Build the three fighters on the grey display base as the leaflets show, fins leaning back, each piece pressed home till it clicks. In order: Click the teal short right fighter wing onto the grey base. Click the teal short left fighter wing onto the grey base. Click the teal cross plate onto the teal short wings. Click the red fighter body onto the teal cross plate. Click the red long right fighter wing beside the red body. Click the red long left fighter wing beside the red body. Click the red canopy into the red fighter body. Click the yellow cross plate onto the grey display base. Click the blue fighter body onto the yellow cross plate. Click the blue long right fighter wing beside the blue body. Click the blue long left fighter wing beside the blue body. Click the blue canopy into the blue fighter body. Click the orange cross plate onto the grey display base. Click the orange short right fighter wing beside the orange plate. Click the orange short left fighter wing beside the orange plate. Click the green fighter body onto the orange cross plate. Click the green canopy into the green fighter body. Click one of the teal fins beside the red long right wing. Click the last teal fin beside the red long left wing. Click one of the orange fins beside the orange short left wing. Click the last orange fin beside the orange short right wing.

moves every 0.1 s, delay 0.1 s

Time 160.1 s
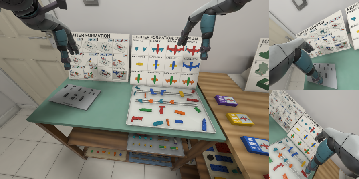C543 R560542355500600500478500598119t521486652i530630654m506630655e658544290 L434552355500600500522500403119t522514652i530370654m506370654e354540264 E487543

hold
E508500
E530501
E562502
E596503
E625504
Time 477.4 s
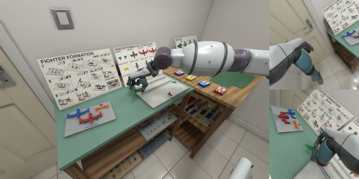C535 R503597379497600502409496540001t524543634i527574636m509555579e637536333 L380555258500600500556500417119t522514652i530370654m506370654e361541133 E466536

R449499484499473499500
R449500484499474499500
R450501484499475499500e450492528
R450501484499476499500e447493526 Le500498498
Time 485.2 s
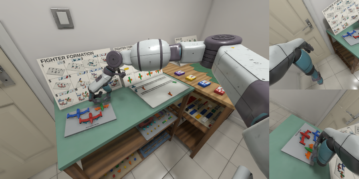C535 R456602362500600500408500460000t524543634i527573636m509554593e589532358 L380554258500600500556500417119t522514652i530370654m506370654e361540132 E466536

R545492524498513499500i499507500e543500485
R548496526498515499500t500495500e545501482
R549498526498517499500i500502500e545504480
R548500526497518499500e543505480
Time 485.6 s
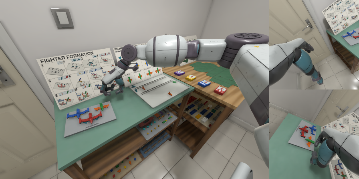C535 R474597371500600498402499478012t524535633i526581635m509554593e606531352 L380554258500600501556501417119t522514652i530370654m506370654e361540132 E466536

R548501526497519500500e540506478
R548500526498519500500e538505475
R549500526498520500500e538507475
R548500526497521500500e535508475
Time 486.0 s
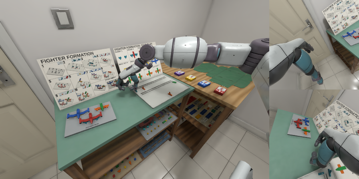C535 R494597382499600494400499505013t524535633i526582635m509554593e623534343 L380554258500600501556501417119t522514652i530370654m506370654e361540132 E466536

R549500526497522500500e533509475
R549500526498523500500e531510474
R549500526498523500500e529510474
R548500526498522501500
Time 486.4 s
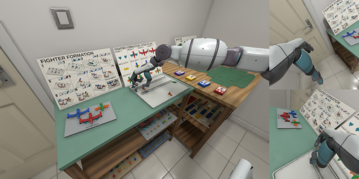C535 R514597393496599490407499536013t524535633i526582635m509554593e638537332 L380554258500600501556501417119t522514652i530370654m506370654e361540132 E466536

R548500526498522501500
R549501526498523501500
R549500525498522501500
R549500525498522502500
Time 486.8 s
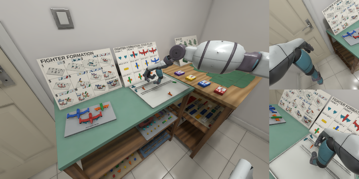C535 R534597403490599489423500564013t524535633i526582635m509554593e648542322 L380554258500600501556501417119t522514652i530370654m506370654e361540132 E466536

R549500525499521502500
R549501526499520501500
R549500525499519501500e510507484
R548501525499519501500e509507486
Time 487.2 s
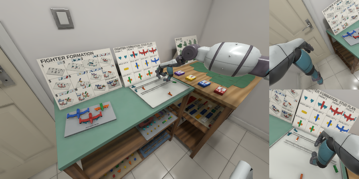C535 R555597414483598490446500584013t524535633i526582635m509554593e655545313 L380554258500600501556501417119t522514652i530370654m506370654e361540132 E466536

R549501525500518502500e507508486
R547502525500516502500e506505490
R546506524500514501500e505504492
R542512522500512500500
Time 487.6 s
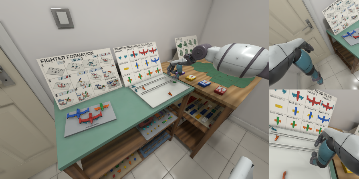C535 R575597424478597493469500595013t524535633i526582635m509554593e658547308 L380554258500600501556501417119t522514652i530370654m506370654e361540132 E466536

R533518517500509500500
R522521512500506500500
R511520506501503500500
R504517502
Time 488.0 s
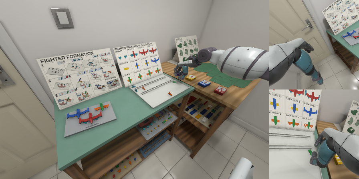C535 R589604432476597495483501599013t524535633i526582635m509554593e659548307 L380554258500600500556501417119t522514652i530370654m506370654e361540132 E466536

R501510500
hold
hold
hold
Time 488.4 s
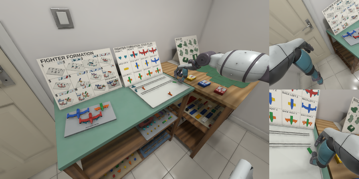C535 R590608432476597496484500599013t524535633i526582635m509554593e659548306 L380554258500600500556500417119t522514652i530370654m506370654e361540133 E466536

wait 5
R498504500
R496508499
R494512499
R494513499499501500500
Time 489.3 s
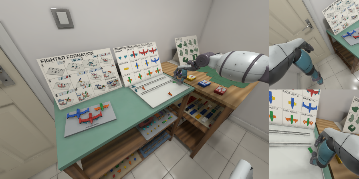C535 R589610432476597496484500599013t524535633i526582635m509554593e659548307 L380554258500600500556500417119t522514652i530370654m506370654e361540132 E466536

R496511499
R498509499
R499506500
R499504500
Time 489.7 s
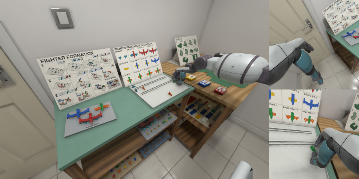C535 R588615432476597496484501599013t524535633i526582635m509554593e658547308 L380554258500600500556500417119t522514652i530370654m506370654e361540133 E466536

R499502500
hold
Rt500501500i500498500
Rt500505500i500495500
hold
Ri500495500
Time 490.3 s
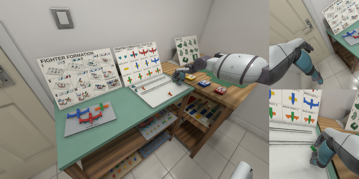C535 R588615432476597496484500599011t524536633i526580635m509554593e658547308 L380554258500600500556501417119t522514652i530370654m506370654e361540133 E466536

Ri500495500
hold
Rt500501500i500495500
Rt500503500i500495500
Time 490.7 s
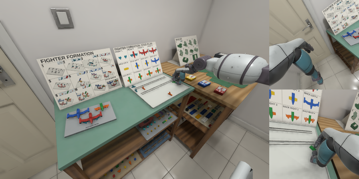C535 R588615432476597496484501599004t524540633i527574635m509554593e658547308 L380554258500600500556500417119t522514652i530370654m506370654e361540133 E466536

Ri500495500
Rt500504500i501495500
Rt500501500i500499499
Rt501503498i501497497m500500497
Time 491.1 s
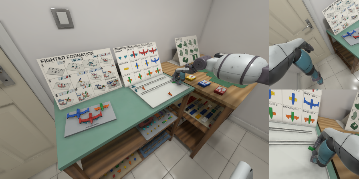C535 R588615432476597496484500599002t524540633i527571636m509554593e658547308 L380554258500600500556501417119t522514652i530370654m506370654e361540133 E466536

Rt501504498i501496497m500499496
Rt501505498i501495498
Rm500500496
Rm500500496
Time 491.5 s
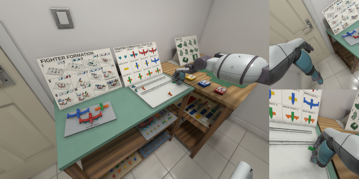C535 R588615432476597496484501599001t524540633i527571636m509553589e658547308 L380554258500600500556501417119t522514652i530370654m506370654e361540133 E466536

Rm500500496
Rm500500496
hold
Rm500500496
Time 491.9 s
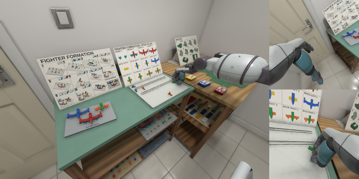C535 R588615432476597496484501599001t524540633i527571636m509554585e658547308 L380554258500600500556501417119t522514652i530370654m506370654e361540133 E466536

R500500500
R501500499m500501497
R502500497
R504500494
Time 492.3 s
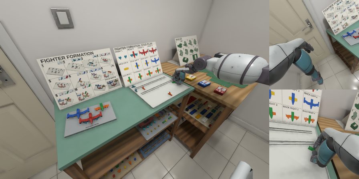C535 R588615432476597496484501599001t524541633i527571636m509554581e658547308 L380554258500600500556500417119t522514652i530370654m506370654e361540132 E466536

R505500493m500501499
R505500493
R504500495
R502500497t500503499i500496498
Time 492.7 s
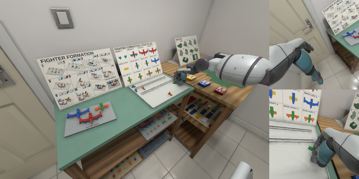C535 R589615429476597496484500599002t524541633i527571636m509555579e660548305 L380554258500600500556500417119t522514652i530370654m506370654e361540133 E466536

R501500499t500501499i500499499
Rt500499500i500501500
hold
Rt500499500i500502500
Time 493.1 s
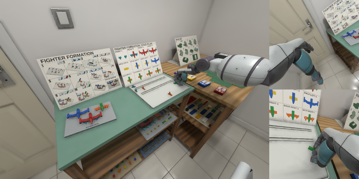C535 R590615428476597496484500599002t524540633i527571636m509555579e660548304 L380554258500600500556500417119t522514652i530370654m506370654e361540132 E466536

Rt500498500
Rt500496500i500503500
Rt500497500i500503500m500500501
Rt500499500i499504500m500499506
Rt500502500
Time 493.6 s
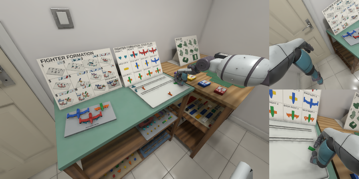C535 R590615428476597496484501599007t524537633i527574636m509555579e660548304 L380554258500600500556500417119t522514652i530370654m506370654e361540133 E466536

Rm500499505
R500498500
R500496500
Rt500501500m500500503
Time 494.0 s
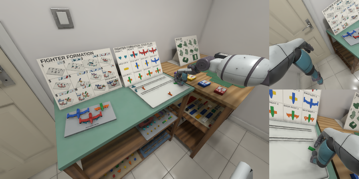C535 R590615428476597496484501599006t524539633i526577636m509554585e660548304 L380554258500600500556500417119t522514652i530370654m506370654e361540133 E466536

Rm500500505
Rm500500506
hold
hold
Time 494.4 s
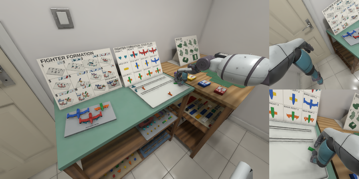C535 R590614428476597496484500599005t524540633i526577636m509554590e661548304 L380554258500600500556500417119t522514652i530370654m506370654e361540133 E466536

Rm500500501
hold
Rm500500501
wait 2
R495501497501506500500e501504497
R490501496501510499500e501503498
R491502497501508499500e500503499
